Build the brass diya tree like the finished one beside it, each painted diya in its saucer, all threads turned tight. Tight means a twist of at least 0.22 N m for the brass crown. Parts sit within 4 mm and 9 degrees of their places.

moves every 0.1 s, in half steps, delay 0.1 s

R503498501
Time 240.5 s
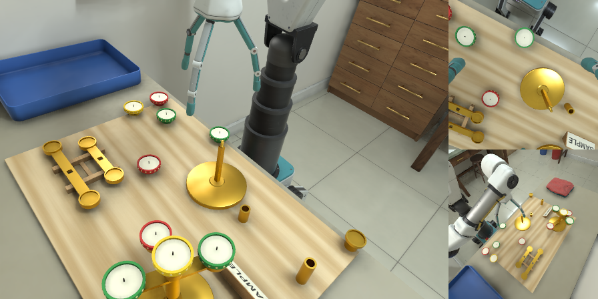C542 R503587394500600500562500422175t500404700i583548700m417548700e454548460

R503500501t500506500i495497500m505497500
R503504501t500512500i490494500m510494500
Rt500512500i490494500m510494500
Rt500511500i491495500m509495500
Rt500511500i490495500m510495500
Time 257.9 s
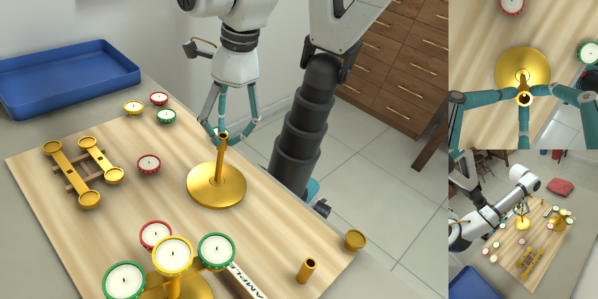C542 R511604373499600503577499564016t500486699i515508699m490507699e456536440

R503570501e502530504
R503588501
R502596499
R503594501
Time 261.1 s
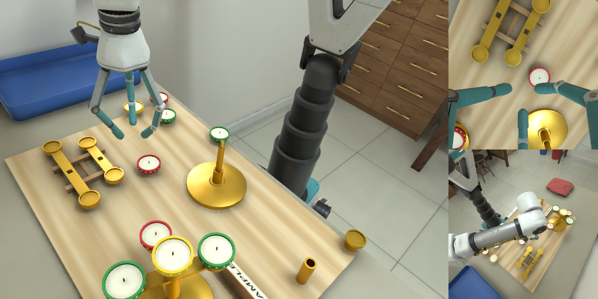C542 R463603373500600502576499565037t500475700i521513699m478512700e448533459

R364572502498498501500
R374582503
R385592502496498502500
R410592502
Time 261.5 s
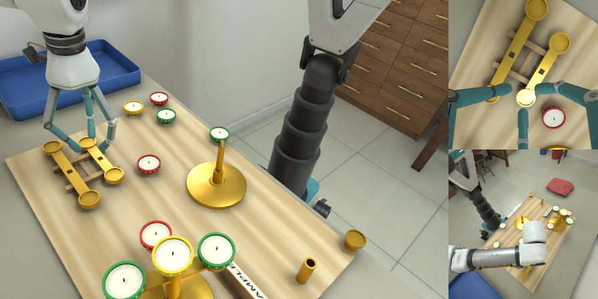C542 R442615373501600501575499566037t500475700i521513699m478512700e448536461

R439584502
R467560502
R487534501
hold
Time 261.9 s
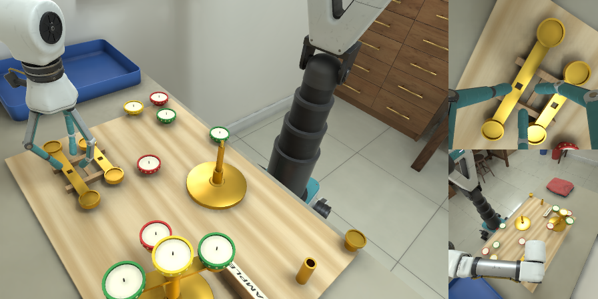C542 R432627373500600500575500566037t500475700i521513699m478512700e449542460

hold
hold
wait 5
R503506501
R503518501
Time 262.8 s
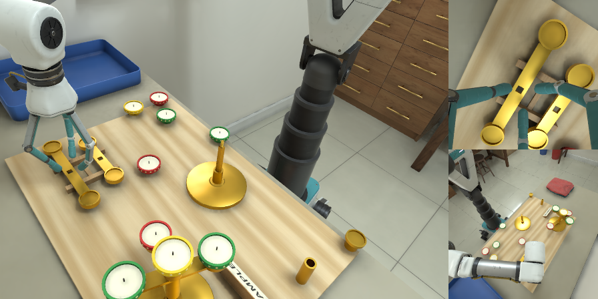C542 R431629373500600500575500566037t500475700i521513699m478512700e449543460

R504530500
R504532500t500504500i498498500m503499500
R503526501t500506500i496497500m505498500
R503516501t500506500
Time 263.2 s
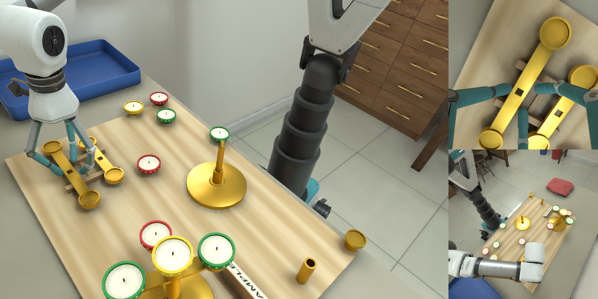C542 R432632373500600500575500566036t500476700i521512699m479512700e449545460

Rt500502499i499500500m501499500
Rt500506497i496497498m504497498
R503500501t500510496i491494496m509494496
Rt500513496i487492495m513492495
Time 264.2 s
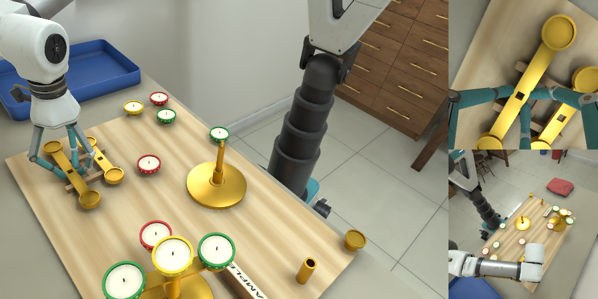C542 R431635373500600500575500566020t500480699i511510698m490510698e450546460

R514458501
R539436501i499491498m501491498
R567418502
R595412503i500491499m500491499
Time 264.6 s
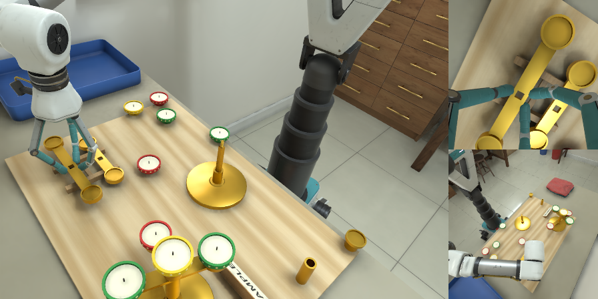C542 R434629373499600500575501566020t500479699i511509697m489509697e449544461

R611412503498500501500
R621416504
R625422504i500491499m499490499
R628426505
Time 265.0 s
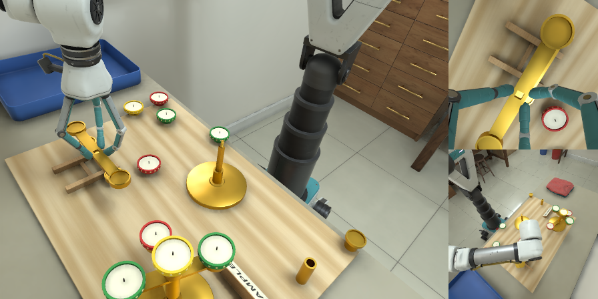C542 R450617374499600499575502566020t500479699i512508698m489509698e448539463

R630430504
R633434505500500500500i493495497m507495497
R634436504e506474469
R635442505
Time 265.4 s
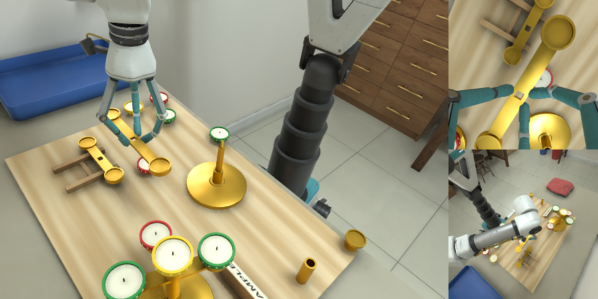C542 R470606374499600498575502566020t500479699i510509698m490509698e448536461

R635446505i496492497m505492497
R638452506500500500500i496493497m505493497
R639460503
R637476504
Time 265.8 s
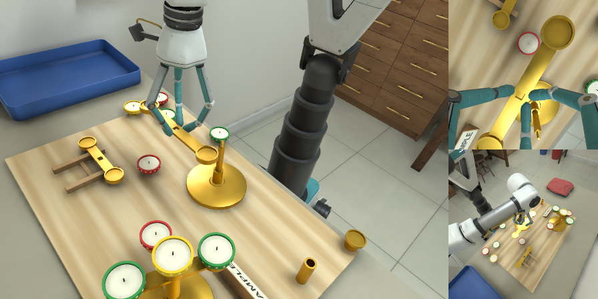C542 R491599374498600498575503566019t500480699i509510697m491510697e450532454

R628494505500500500500
R599514505
R566528505m503493498
R536526503
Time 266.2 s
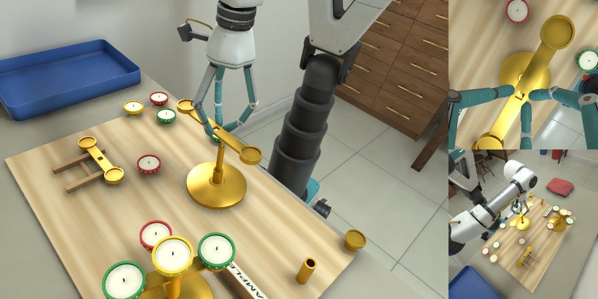C542 R509598375498600498575503566019t500480699i509510697m491510697e454532444

R517516502
hold
hold
hold
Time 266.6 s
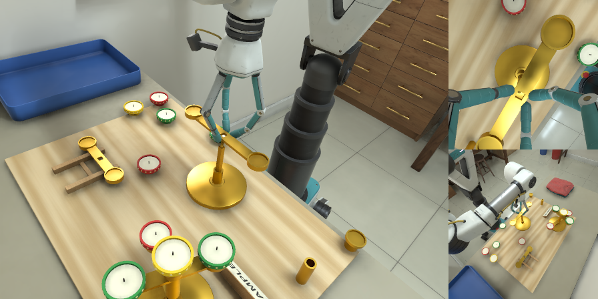C542 R512601375498600498575503566019t500480699i509510697m491510697e455534442

hold
hold
hold
R502496499
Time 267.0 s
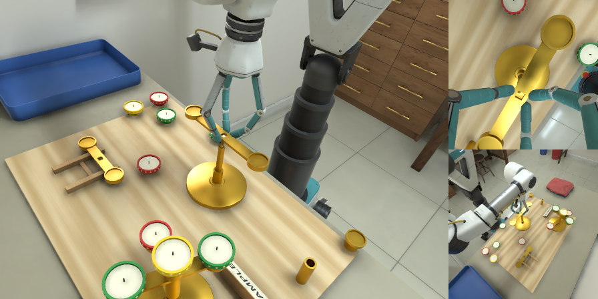C542 R512602375498600498575503566019t500480699i509510697m491510697e455534442

hold
hold
hold
hold
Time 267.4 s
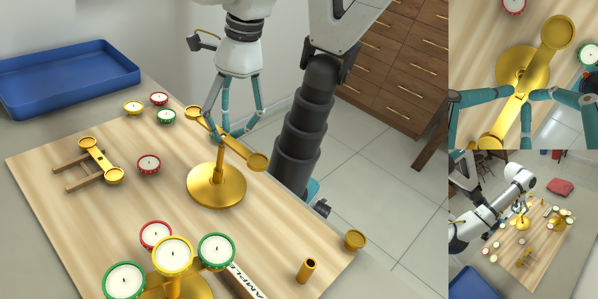C542 R512602375498600498575503566019t500480699i509510697m491510697e455534442

R504506500499502503500i497493498m503492498
R504514500498504505500
R504522500499504507500
R504522500499504507500
R503522501
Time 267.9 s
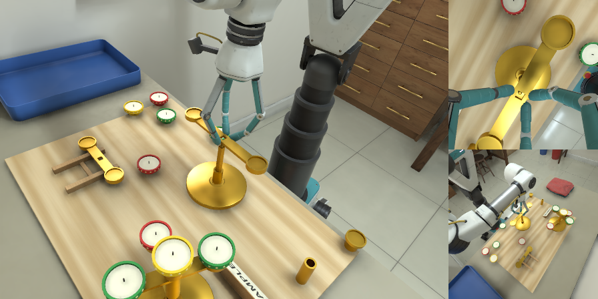C542 R512604375496600498576504565019t500480699i509510697m491510697e455535441

R503520501499502503500
R503518501
R503514501
R503508501
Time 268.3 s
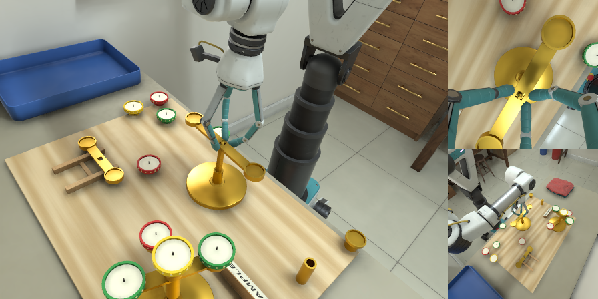C542 R512607375494600498577506564019t500480699i509510697m491510697e456536441

hold
hold
hold
R503518501
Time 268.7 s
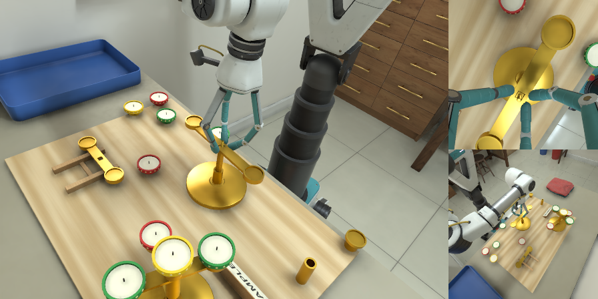C542 R512609375494600498577506564019t500480699i509510697m491510697e456537441

R503540501
R503564501
R502574499i498493499m502491498
R503568501500500500500
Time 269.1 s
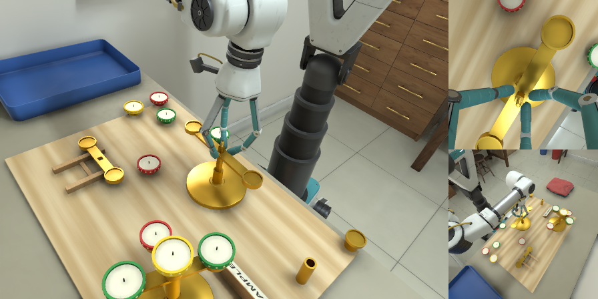C542 R512614375494600498577506564019t500480699i509510697m491510697e456540441

R504556500t500509497i498495499m502494499
R503536501t500503499i499498499m501498499
Rt500499500i500500499m500501500
Rt500499500i501501500m499501500
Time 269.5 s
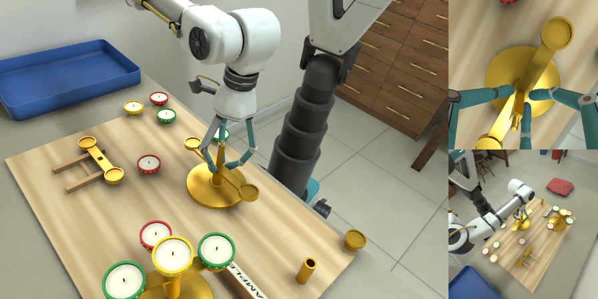C542 R512624375494600498577506564019t500479699i509510697m491510697e457545442

R503500501500500500500t500498500i502501500m498501500
Rt500498500i503501500m497501500
Rt500497500i504501500m497501500
Rt500498500i505502501m495502501
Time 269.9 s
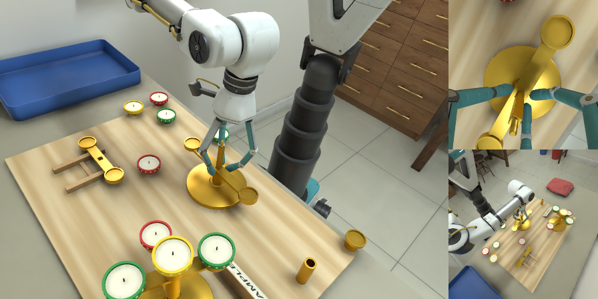C542 R512625375495600498577505564024t500476699i511511697m489511697e457546442

Rt500499500i506501502m493501502
R502494499t500501500i506501502m493500502
R502478499i505500501m495500501
R502454499m497500501
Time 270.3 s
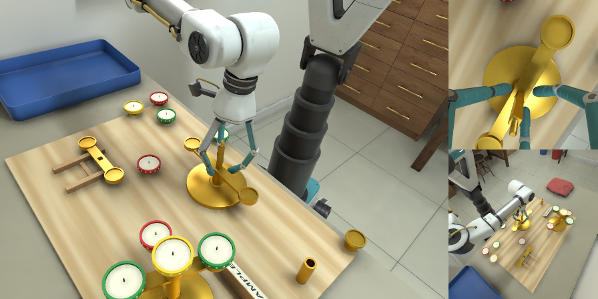C542 R512625375495600498577505564033t500475699i518512699m482512699e457546442

R504422500i502500500m498500500e490458503
R504396500i501500501e491446500
R510386492e497440490
R518390479502500499500
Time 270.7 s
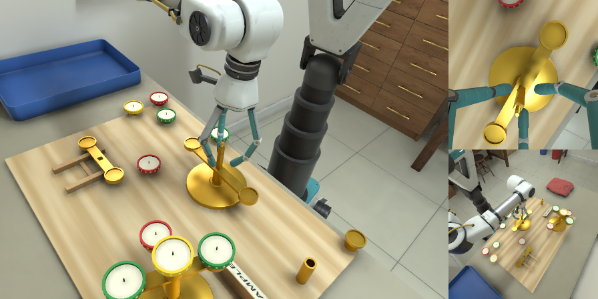C542 R512616374495600498577506564036t500476699i521513699m479512699e456541441

R537412452
R559438424501500497500
R574466402501500497500
R582488391
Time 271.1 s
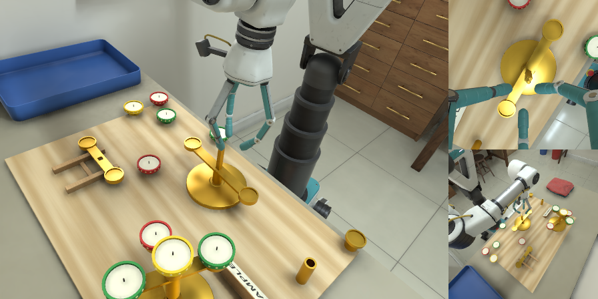C542 R516601369496600498577505564036t500476699i521513700m479512699e459533434

R586504387501498497500
R586516387
R586524387
R585532389499500498500
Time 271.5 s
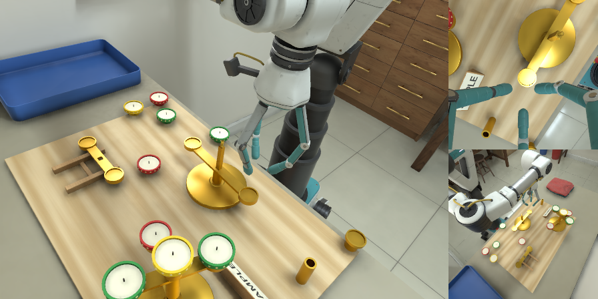C542 R529600351497600499576503565036t500476699i521513700m479512699e472533418

R583540390499500498500
R581546394
R577554399499500498500
R569560410498500496500
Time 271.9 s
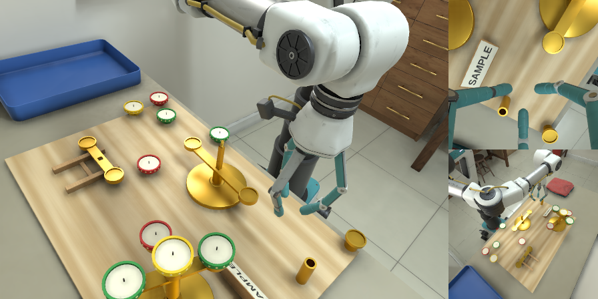C542 R541606334498600500576501565036t500476699i521513700m479512699e489535404

R553562430
R536556453
R520538475
R510520490
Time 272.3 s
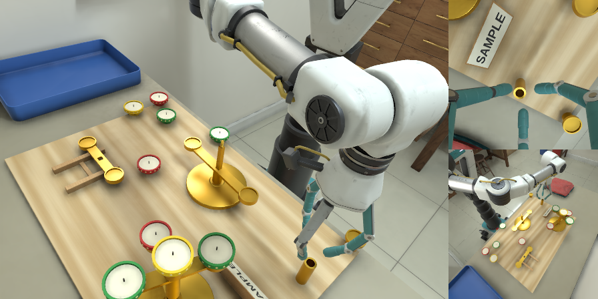C542 R551617321500600500576500565036t500476699i521513700m479512699e505540397

hold
hold
hold
hold
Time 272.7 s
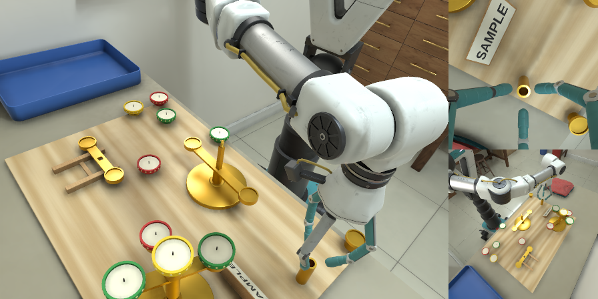C542 R551619320500600500576500565036t500476699i521513700m479512699e505541397

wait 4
R502512504
R502526504
R502538504
R503540501t500503500i497498500m502499500
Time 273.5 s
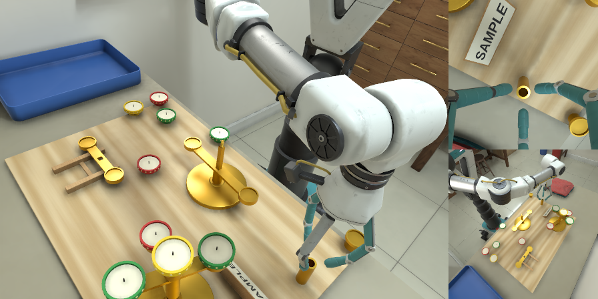C542 R551620320500600499576501565036t500476699i521513700m479512699e505542397

R503532501t500505500i495497500m504498500
R503522501t500505500i495497500
Rt500505500i495497500m504498500
Rt500505500i495497500m504498500
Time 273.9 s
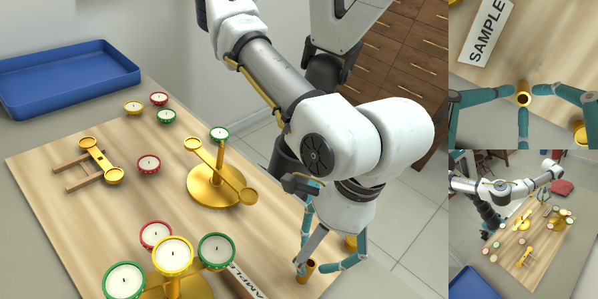C542 R551626320500600500576500565028t500480699i517510700m482511699e506545397

Rt500505500i495497500m504498500
Rt500505500i495497500m504498500
Rt500499500i500499499m504498500
Rt500505498i493495497m505496498
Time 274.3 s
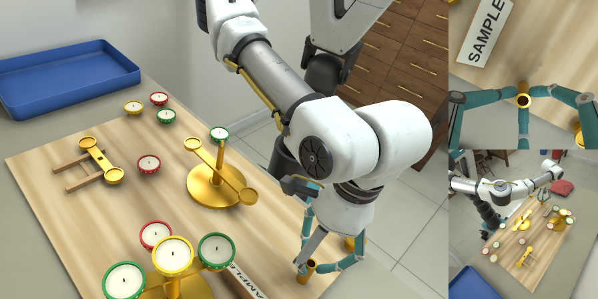C542 R551626320500600499576501565019t500484700i513508700m485509699e506545397

Rt500510496i487492494m512493495
Rt500511496i486493495m511493495
R501494502
R496478509
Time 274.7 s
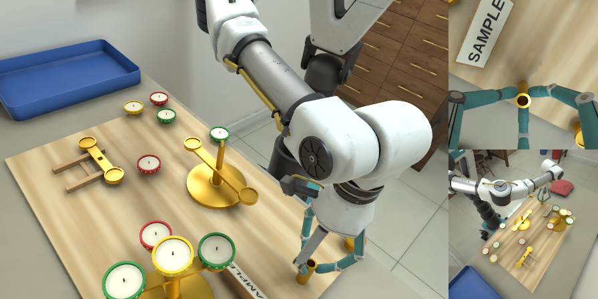C542 R551627320500600499576501565017t500485699i512507699m487508699e506545397

R488458520i487492495
R470436544
R453422567
R435412586502498499500t500510497i486491494m513492495
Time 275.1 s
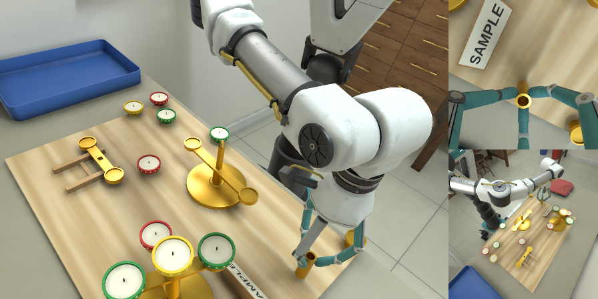C542 R550622322500600499576501565017t500486699i512507699m487508699e502543398

R428410597t500512496i484490493m515491494
R424412603t500513496i482489493m516490493
R424414606i482490493
R422418607
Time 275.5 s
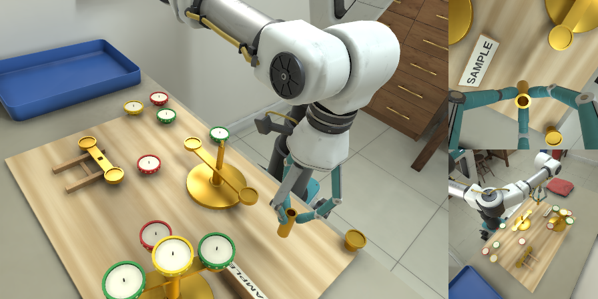C542 R539609336500600499576500565016t500486699i512507699m487508699e484537408

R421420610
R421424610
R419428611
R421438610
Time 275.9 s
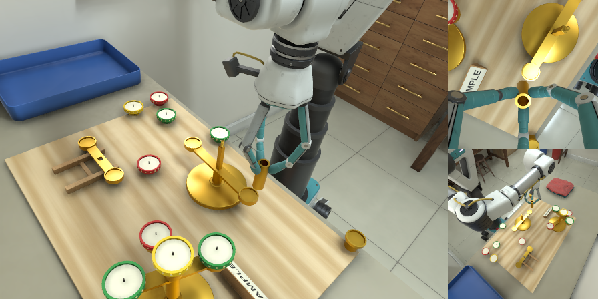C542 R525595355500600499576500565016t500486699i512507699m487508699e466530425

R424450606
R439476588
R456500565
R476512536
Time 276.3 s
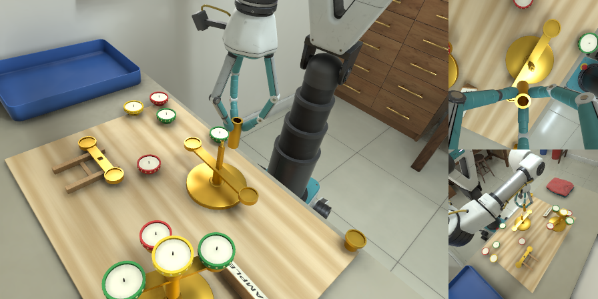C542 R514588369500600499576500565016t500486699i512507699m487508699e457528437

hold
hold
hold
hold
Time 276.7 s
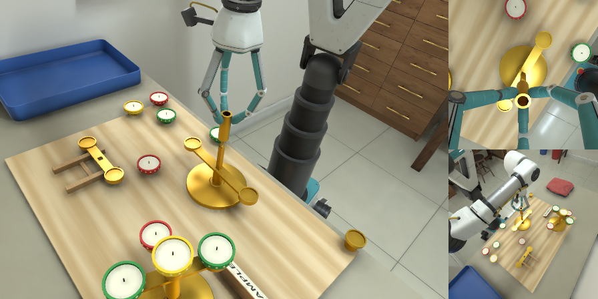C542 R511590374500600500576500565016t500486699i512507699m487508699e455529442

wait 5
R502506499
R502514499
R502522499503500501500
R503524501
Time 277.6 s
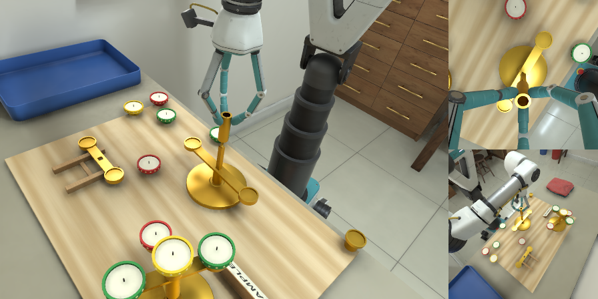C542 R511591374500600500576500565016t500486699i512507699m487508699e455530442

R503522501
R503520501
R503516501
R503514501i483489493m517491493
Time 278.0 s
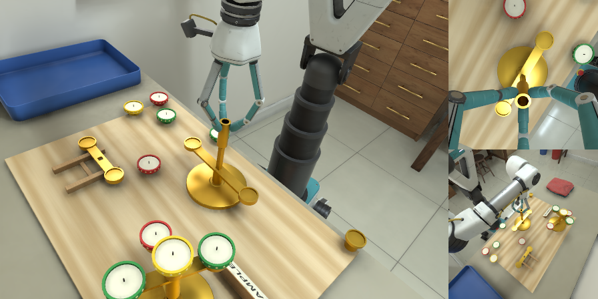C542 R511595374500600501576499565016t500486699i512507699m487508699e455532441

R503510501
hold
hold
hold
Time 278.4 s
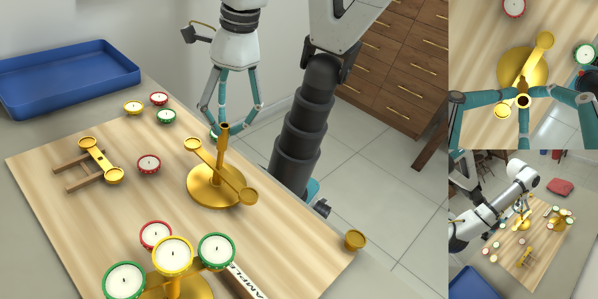C542 R511597374500600501576499565016t500486699i512507699m487508699e455533441

hold
R504516500
R504536500i482490493m516489493
R504558500
R503568501
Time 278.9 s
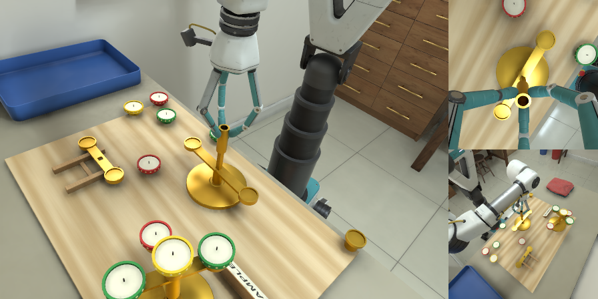C542 R511599374500600501576499565016t500486699i512507699m487508699e455534442

R503564501
R503550501t500509497i487492495m512492495
R503532501t500503499i495497498m504497498
R503518501t500499500i501500500m499500500
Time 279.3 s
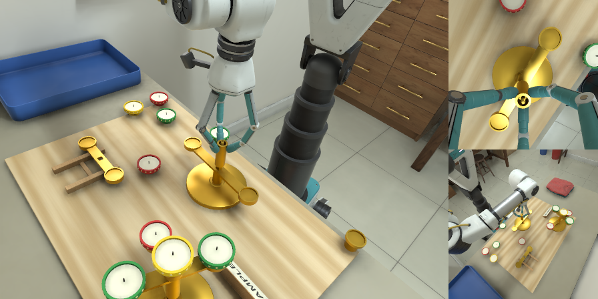C542 R511610374500600501576499565017t500485699i512507699m487508699e456540442

Rt500499500i501501500m499501500
Rt500498500i502501500m499501500
Rt500498500i502501500m498501500
Rt500494500i506503500m495503500
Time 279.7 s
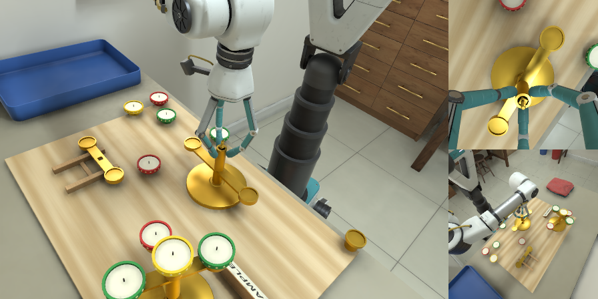C542 R511612374500600501576499565021t500483699i514508700m485509699e456540442

Rt500494500i507504500m495503500
Rt500495500
R503494501
R503474501t500498501m499501501
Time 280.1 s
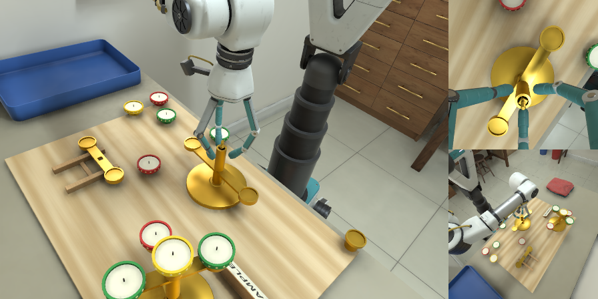C542 R511612374500600501576499565034t500477699i520512700m480512699e456540442

R500450500
R486422503m499500500
R465408508
R427418513
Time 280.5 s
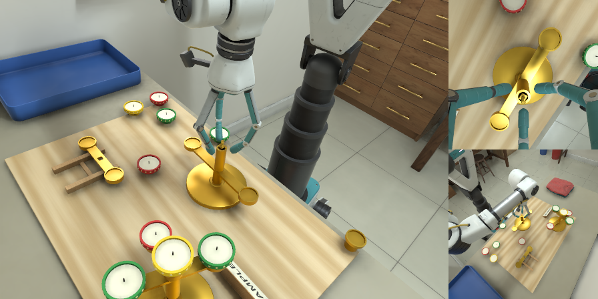C542 R510607374500600501576499565037t500475700i521512700m479513700e455538442

R396442518500498500500
R371476523
R359502525
R357524526
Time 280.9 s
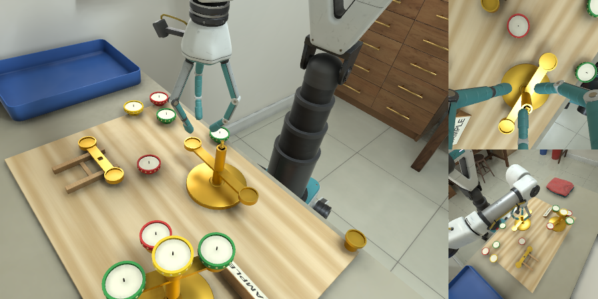C542 R496596376500600501575499566037t500475700i521512700m479512699e451533451

R358540524498500501500
R362554523e482514576
R367564523
R371572523
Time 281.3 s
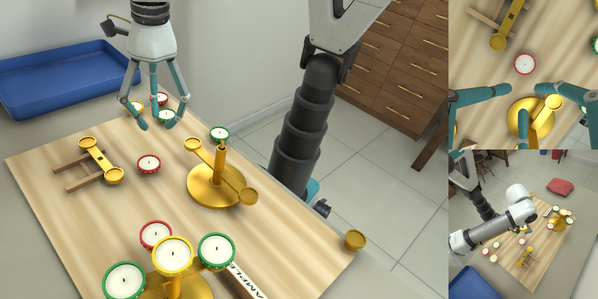C542 R474602380501600501575499566037t500475700i521512700m479512699e447534464

R379582521
R390592520
R405598518
R430592514
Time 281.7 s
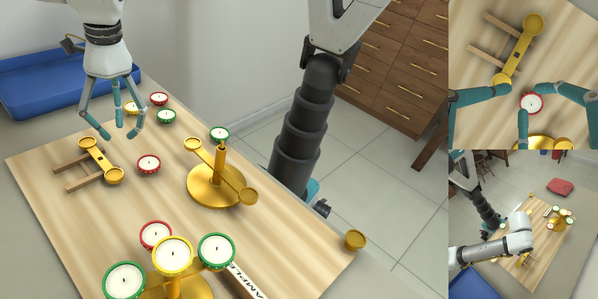C542 R454614383501600500575499566037t500475700i521512700m479512699e446538471

R457578510
R480550504
hold
hold
